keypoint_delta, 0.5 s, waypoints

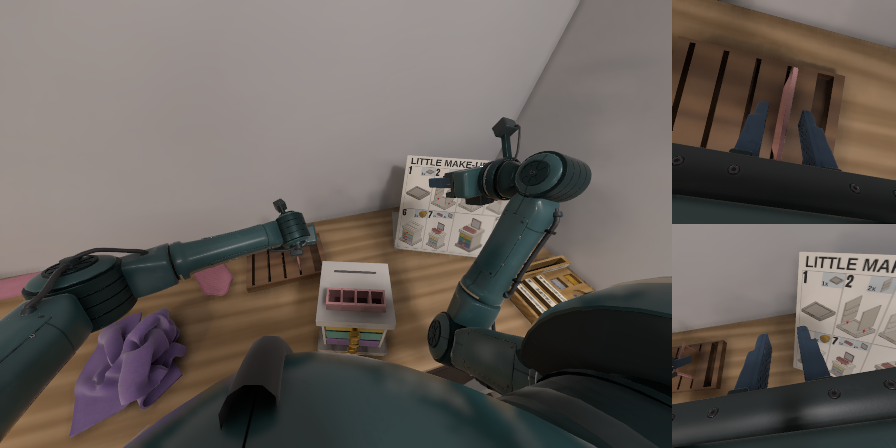R 239 283 432, -28 55 79, 94 0 33, 29. L -121 502 435, -15 83 53, 97 0 26, 34. Base. Head -15 44. Camera 588, 0 69 72, 100 0 0

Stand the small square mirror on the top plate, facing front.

R500500500 L500506504467500491532501509 B500500500 E501500
